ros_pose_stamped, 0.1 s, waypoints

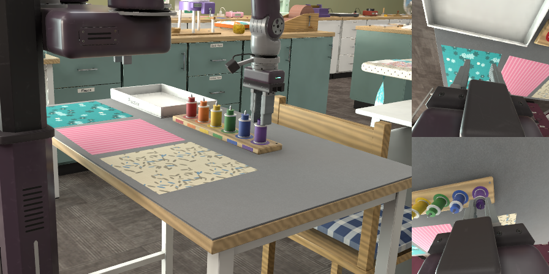R 399 -177 76, 0 0 -100, -1 -100 0, 23. L 312 363 160, 0 0 -100, -1 -100 0, 46. Base. Camera -456 -1074 378, 58 76 -28, 80 -60 3
right_pose: {position: {x: 0.3991, y: -0.1771, z: 0.0764}, orientation: {x: 1.000, y: -0.007, z: -0.001, w: 0.000}}
right_gripper: {position: 0.0232}
left_pose: {position: {x: 0.3118, y: 0.3627, z: 0.1597}, orientation: {x: -1.000, y: 0.004, z: 0.000, w: 0.000}}
left_gripper: {position: 0.0463}
base: {forward: 0.0000, left: 0.0000, turn_left: 0.000}

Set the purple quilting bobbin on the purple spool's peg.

right_pose: {position: {x: 0.3991, y: -0.1776, z: 0.0763}, orientation: {x: 1.000, y: -0.009, z: -0.002, w: 0.001}}
right_gripper: {position: 0.0457}
left_pose: {position: {x: 0.3118, y: 0.3625, z: 0.1598}, orientation: {x: -1.000, y: 0.000, z: 0.001, w: 0.000}}
base: {forward: 0.0006, left: 0.0002, turn_left: 0.000}
